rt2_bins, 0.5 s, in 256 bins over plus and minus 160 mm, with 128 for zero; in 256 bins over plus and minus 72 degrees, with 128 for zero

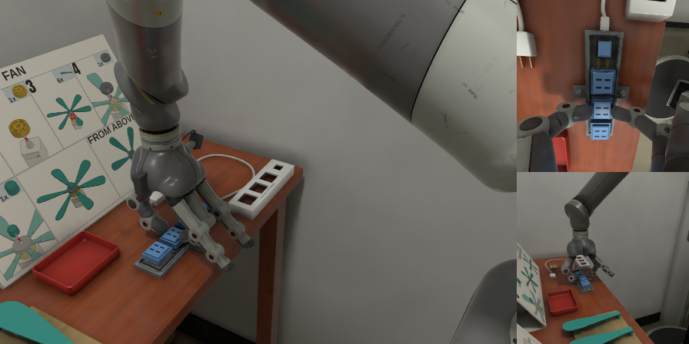R 619 -100 27, -5 0 -100, -99 -14 5, 26, tips 0 -28 158, 30 122 159, 0 22 160, -30 120 161. Camera 151 319 547, 49 -69 -54, -81 -59 2

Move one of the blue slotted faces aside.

0 128 128 133 128 128 128 236 128 134 126 128 118 136 128 125 125 128 118 136
